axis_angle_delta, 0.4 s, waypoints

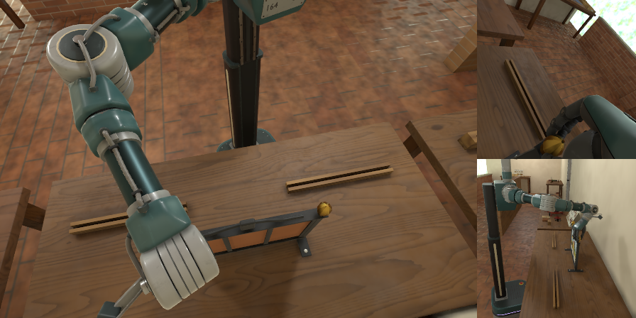R 474 -491 276, -1 -1 -100, -96 -27 1, 21, tips 16 28 125, 24 63 126, 7 65 125, -10 43 56, -22 42 50. Base. Camera 639 -394 775, -45 21 -87, 48 88 -3

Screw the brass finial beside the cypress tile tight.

position: 0.0 0.0 0.2; rotation: 0.00 -0.02 -1.00 3.1; gripper: 0.5; thumb: 0.2 1.5 -0.4; index: -0.2 -0.8 -0.2; middle: 0.0 -0.6 -0.2; ring: 0.0 -0.1 0.0; little: 0.1 -0.1 0.1
base: 0.0 0.0 0.0
